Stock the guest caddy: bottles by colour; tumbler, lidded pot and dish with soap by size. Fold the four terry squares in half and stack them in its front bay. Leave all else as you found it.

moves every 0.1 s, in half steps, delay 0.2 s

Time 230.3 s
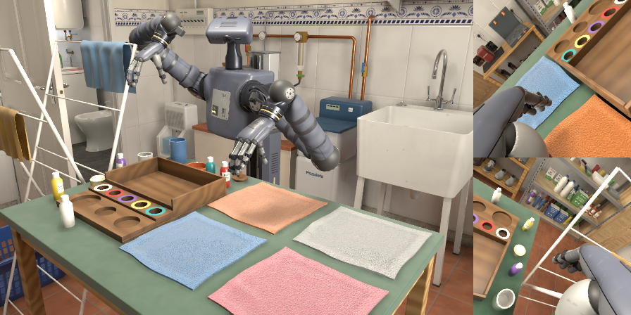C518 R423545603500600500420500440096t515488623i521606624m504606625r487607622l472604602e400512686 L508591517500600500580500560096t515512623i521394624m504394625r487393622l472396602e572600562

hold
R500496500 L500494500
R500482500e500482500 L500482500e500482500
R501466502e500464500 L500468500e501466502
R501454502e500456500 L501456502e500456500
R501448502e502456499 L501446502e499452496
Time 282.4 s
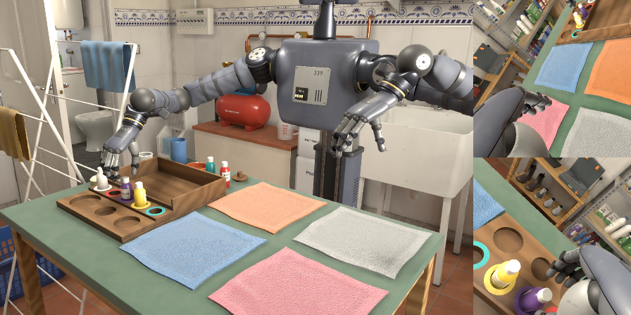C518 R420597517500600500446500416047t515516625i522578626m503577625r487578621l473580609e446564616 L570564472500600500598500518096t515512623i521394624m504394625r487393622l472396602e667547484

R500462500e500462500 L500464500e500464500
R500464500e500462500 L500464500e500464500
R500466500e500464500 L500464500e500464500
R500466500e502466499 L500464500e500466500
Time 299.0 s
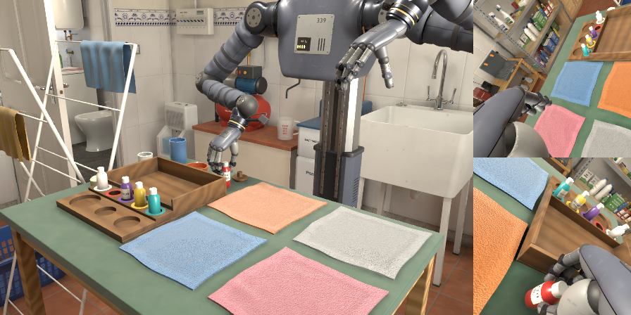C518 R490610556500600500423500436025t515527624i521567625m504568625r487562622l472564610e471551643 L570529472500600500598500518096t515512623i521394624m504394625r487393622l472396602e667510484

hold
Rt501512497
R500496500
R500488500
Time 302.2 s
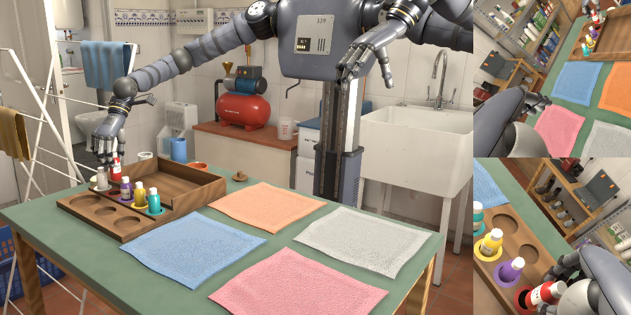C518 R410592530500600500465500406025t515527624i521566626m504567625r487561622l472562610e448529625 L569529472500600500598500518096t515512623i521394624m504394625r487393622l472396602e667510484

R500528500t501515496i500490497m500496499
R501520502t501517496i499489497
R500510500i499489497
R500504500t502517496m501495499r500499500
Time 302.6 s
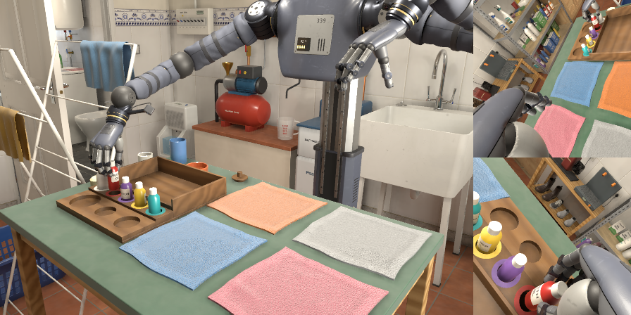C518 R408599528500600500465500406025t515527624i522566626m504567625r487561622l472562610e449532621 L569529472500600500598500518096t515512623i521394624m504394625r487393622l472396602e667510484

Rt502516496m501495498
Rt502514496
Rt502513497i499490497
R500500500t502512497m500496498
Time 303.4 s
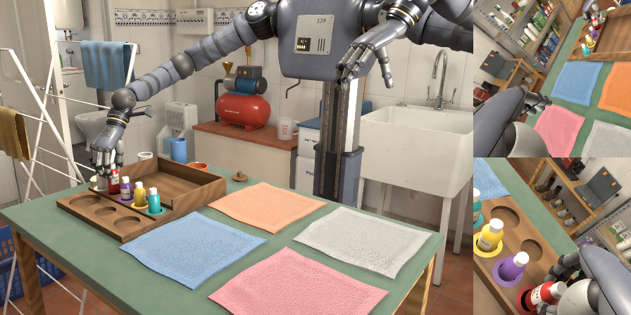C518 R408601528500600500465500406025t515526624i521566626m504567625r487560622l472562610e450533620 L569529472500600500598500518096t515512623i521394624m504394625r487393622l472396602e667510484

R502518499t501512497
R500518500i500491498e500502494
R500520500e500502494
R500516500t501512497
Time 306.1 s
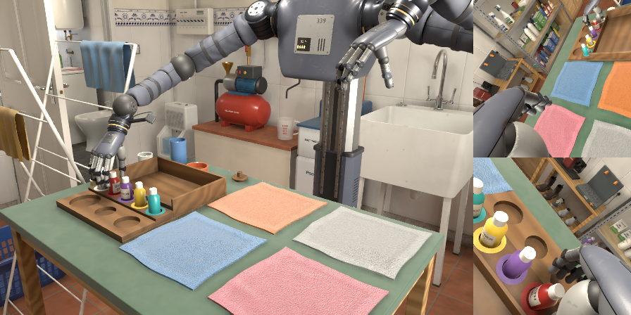C518 R409604528500600500465500406068t515506625i521589625m504589625r487589622l473590608e450534619 L569529472500600500598500518096t515512623i521394624m504394625r487393622l472396602e667510484

R505448513500504500500l500503499
R513460534500508500500r500501500
R523476556499514498500
R528488575499520498500
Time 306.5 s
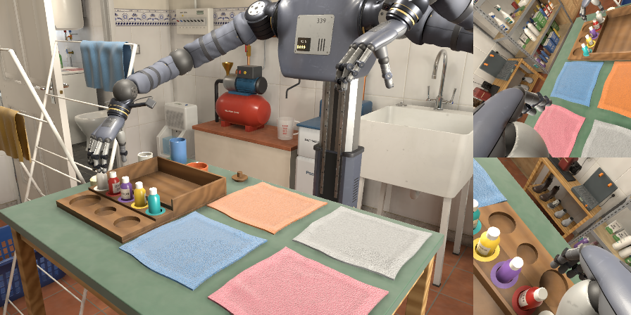C518 R409593530499600500463500407085t515497624i521596625m504597625r487596622l473596606e448530623 L570529472500600500598500518096t515512623i521394624m504394625r487393622l472396602e667510484

R533496587500524500500
R534498590500524500500
R533498588499524498500
R533498588501526498500
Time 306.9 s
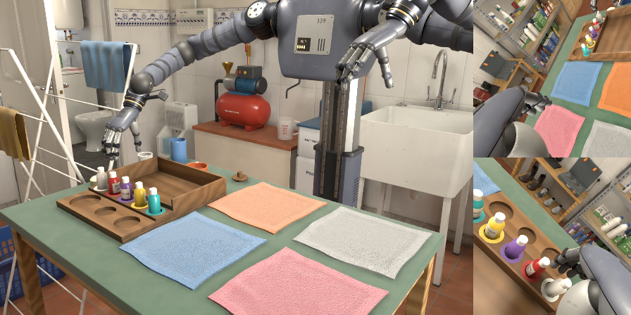C518 R416590547499600500449500414085t515497624i521596625m504597625r487597622l472597606e450523640 L569529472500600500598500518096t515512623i521394624m504394625r487393622l472396602e667510484

R533498588502526499500
R533498588500524500500
R533496588499524498500
R536498590499526498500
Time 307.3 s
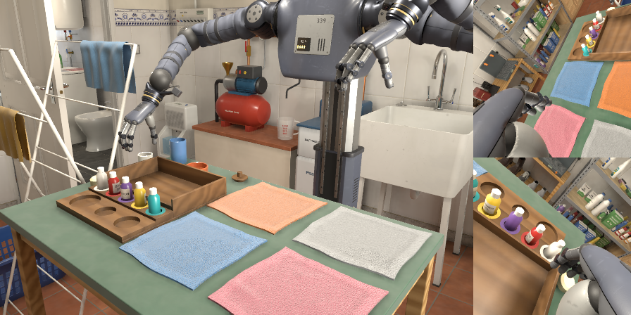C518 R423590567499600500433500426085t515497624i521596625m504597625r487597622l472597606e454510656 L569529472500600500598500518096t515512623i521394624m504394625r487393622l472396602e667510484

R535498588499526498500
R533498588499524498500
R531498589502524499500
R532502583502522499500
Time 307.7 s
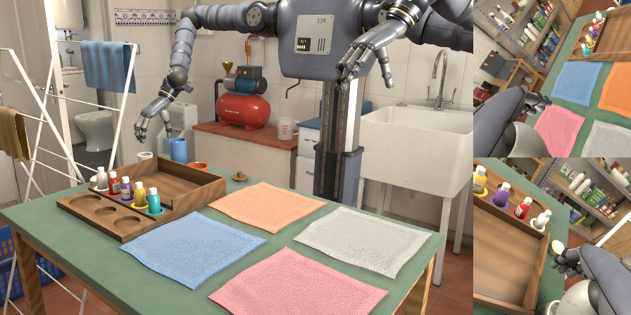C518 R430589587500600500421500439085t515497624i521596625m504597625r487597622l472597606e457491663 L570529472500600500598500518096t515512623i521394624m504394625r487393622l472396602e667510484

R530506575500518500500
R528512567500514500500
R526516561499512498500
R524518554499510498500
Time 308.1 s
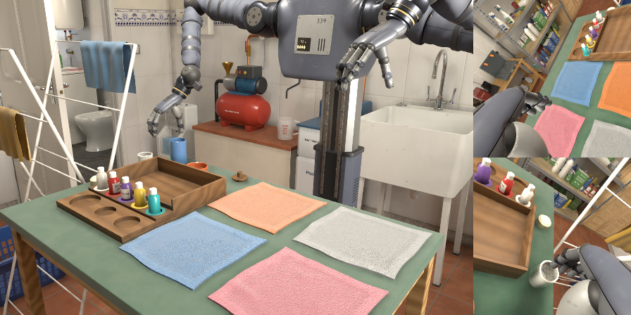C518 R437590605499600500412499452085t515497624i521596625m504597625r487597622l472597606e460478665 L570529472500600500598500518096t515512623i521394624m504394625r487393622l472396602e667510484

R523520548500508500500
R517528535
R509536520502502499500
R502540508
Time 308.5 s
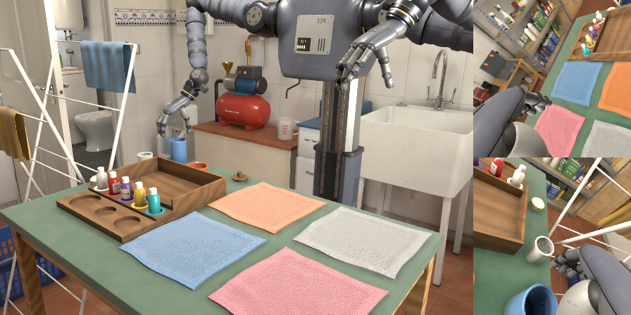C518 R442593615500600499409500458085t515497624i521596625m504597625r487597622l472597606e462476667 L570529472500600500598500518096t515512623i521394624m504394625r487393622l472396602e667510484

R501538502
R500530500
R500518500
R500508500
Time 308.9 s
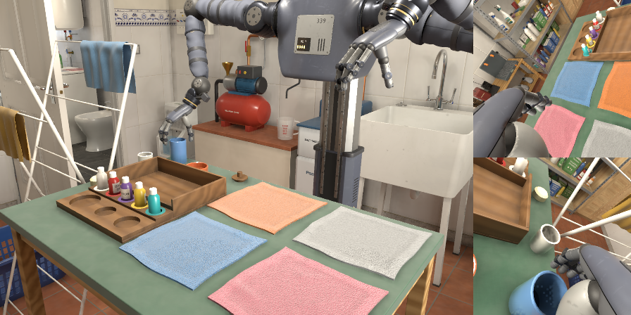C518 R443602618500600500409500459085t515497624i521596625m504597625r487597622l472597606e460483666 L569529472500600500598500518096t515512623i521394624m504394625r487393622l472396602e667510484

hold
hold
Rt500504500i500496500m500496500r500497500l500497501
R500500500t500512500i500488500m500488500r500489500l500490503
Rt500512500i500488500m500488500r500489500
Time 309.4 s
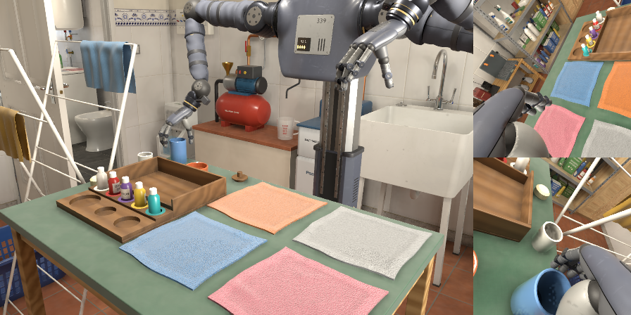C518 R443604618500600500409500458084t515497624i521596625m504596625r487597622l472597606e460486666 L570529472500600500598500518096t515512623i521394624m504394625r487393622l472396602e667510484

Rt500511500i500489500m500489500r500489500l500490502
Rt500503500i500499500m500499500r500493500
Rt501508500i500496500m500499500r500495500l500496500
Rt501516499i500493500m500498500
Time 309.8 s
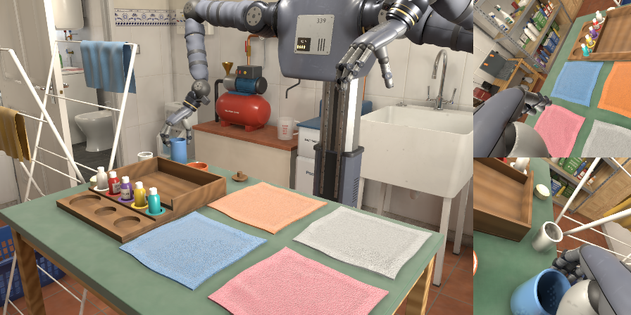C518 R443604618500600500409500458060t515509624i521584625m504584625r487584622l473585609e460486666 L570529472500600500598500518096t515512623i521394624m504394625r487393622l472396602e667510484

Rt501519498i500490499m500496499
Rm500495499
Rt501519498i499486499m501492499r500496500l500496500
Rm501491499
Rt501518498
Rt501517498i500487499m500493499
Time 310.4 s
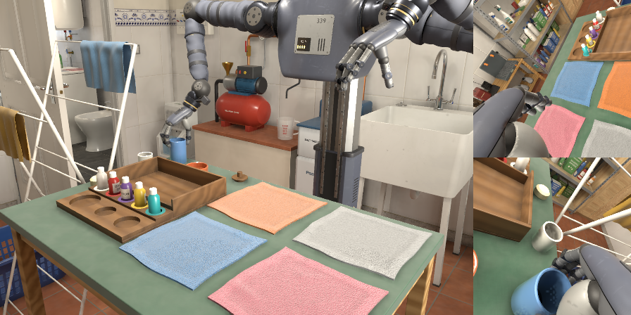C518 R443604618500600500409500458057t515512625i521584625m504584625r487580622l472582609e460486666 L569529472500600500598500518096t515512623i521394624m504394625r487393622l472396602e667510484

Rt501516498i500489499m500494499
R500492500t500515498
R500482500t500514498i499490499
R500468500m500495499
R499456498t501513499
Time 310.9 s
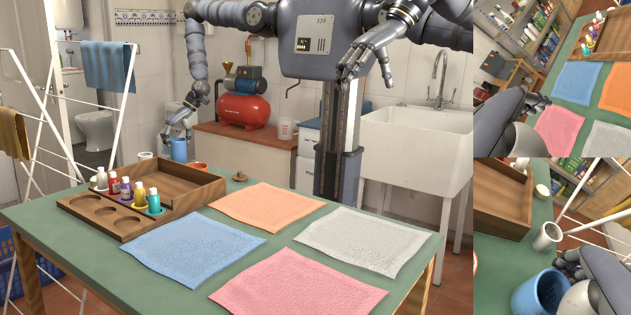C518 R443604618500600500409500458057t515511625i522583625m504583625r487577622l472579609e460485666 L569529472500600500598500518096t515512623i521394624m504394625r487393622l472396602e667510484

R500448492i500491500
R500448484t501512499i500492500
R496452468500498500500
R494454452500496500500t501513499
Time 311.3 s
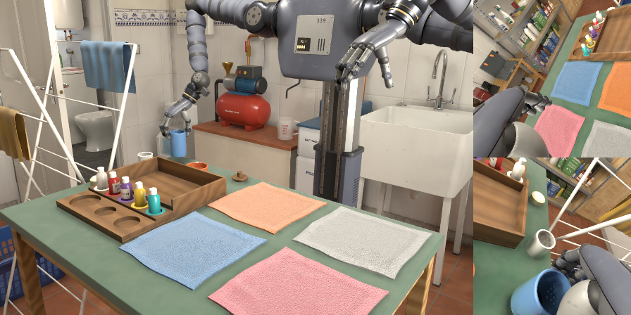C518 R443595617500600500409500458057t515511624i521583625m504583625r487577622l472579609e462477667 L569529472500600500598500518096t515512623i521394624m504394625r487393622l472396602e667510484

R491456442500494500500
R492458436500494500500
R491462432500494500500
R491470426498494501500
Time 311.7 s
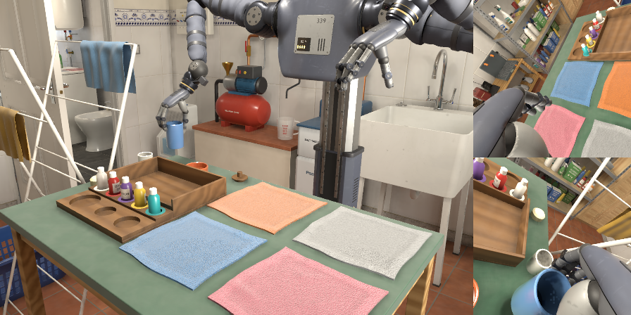C518 R442585608500600500410500456057t515511624i521583626m504583625r487577622l472579609e463472666 L569529472500600500598500518096t515512623i521394624m504394625r487393622l472396602e667510484

R491480418498492501500
R489490412500492500500
R489496410500492500500
R490498407500490500500
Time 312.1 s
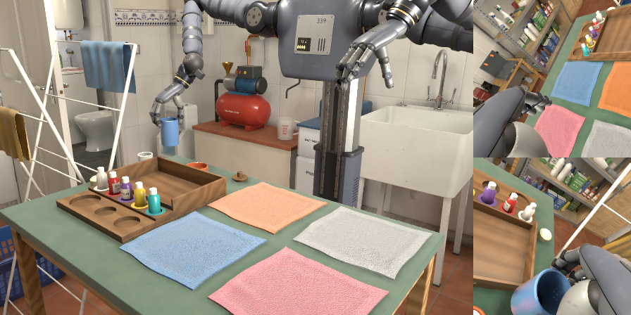C518 R440578591500600500413500451057t515511624i521583626m504583625r487577622l472579609e460477664 L570529472500600500598500518096t515512623i521394624m504394625r487393622l472396602e667510484

R490498406498488501500
R492498405498490501500e485618458
R492498405501490502500
R492498405501490502500
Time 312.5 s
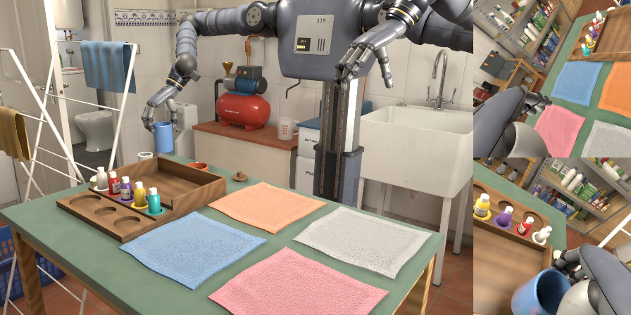C518 R438578570500600500416500445057t515511624i521583626m504583625r487577622l472579609e455502661 L569529472500600500598500518096t515512623i521394624m504394625r487393622l472396602e667510484

R490498406498490501500
R490498406498490501500
R490498407500490500500
R492498407501490502500
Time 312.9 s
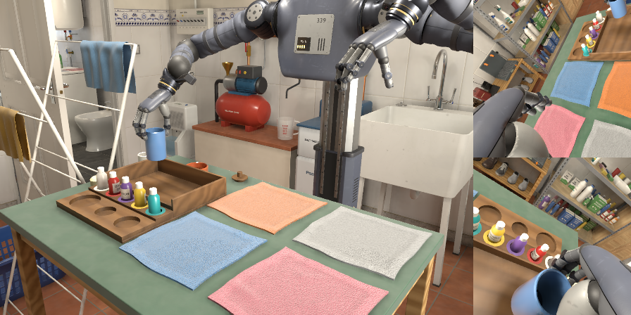C518 R436578552500600500420500440057t515511624i521583626m504583625r487577622l472579609e453524646 L569529472500600500598500518096t515512623i521394624m504394625r487393622l472396602e667510484

R492498405499490502500
R490498406498490501500t501514499i499491499e496522412
R490498407498490501500e498512412
R490496407498490501500
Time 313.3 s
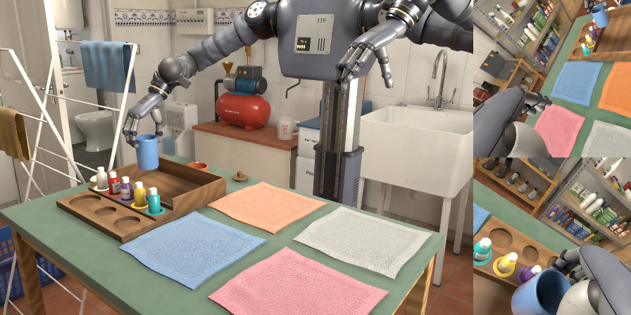C518 R434578531500600500425500434057t515511624i521583626m504583625r487577622l472579609e452535626 L569529472500600500598500518096t515512623i521394624m504394625r487393622l472396602e667510484

R490498407498490501500
R491500409501490502500
R490502416501492502500
R490508422498494501500
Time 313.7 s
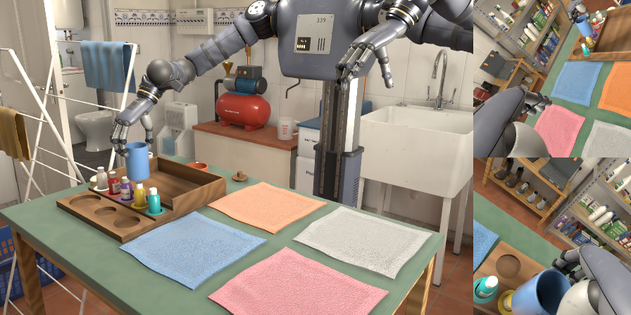C518 R432577510501600500431500428057t515511624i521583625m504583625r487577622l472579609e452537606 L569529472500600500598500518096t515512623i521394624m504394625r487393622l472396602e667510484

R490518437
R490526453
R492534471
R496538485t501513499i499492499m501496500
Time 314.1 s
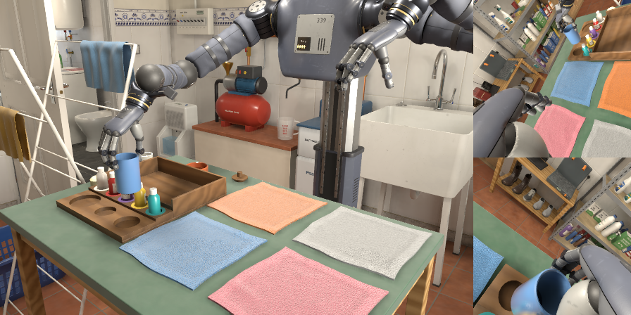C518 R429580490500600501435501424057t515511624i521583625m504583625r487577622l472579609e456537589 L570529472500600500598500518096t515512623i521394624m504394625r487393622l472396602e667510484

R497540495
R500542500
R501540502
R500534500
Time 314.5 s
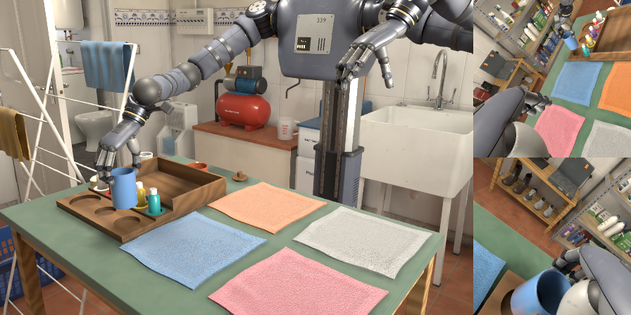C518 R428588485500600500435500424057t515511624i521583625m504583625r487577622l472579609e459539583 L569529472500600500598500518096t515512623i521394624m504394625r487393622l472396602e667510484

R500526500
R501516502t500512499
R501506502
hold
